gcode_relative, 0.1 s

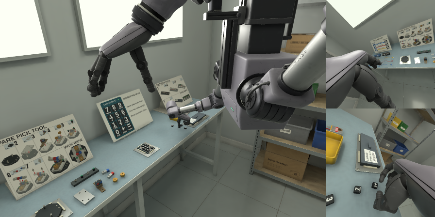R 218 -623 31, 0 -8 -100, -93 -36 3, 11, tips 15 28 109, 23 65 110, 5 44 74, -11 40 66, -27 38 60. L 411 317 631, 0 0 -100, -100 0 0, 96, tips 15 12 123, 26 -105 124, 5 -106 125, -16 -106 122, -40 -102 103. Base. Camera 306 742 759, 5 -92 -39, -100 -4 -3

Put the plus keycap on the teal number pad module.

T1 G91 G1 X-5.1 Y-3.2 Z-5.8 A0.5 B0.5 C-0.5 S11.2
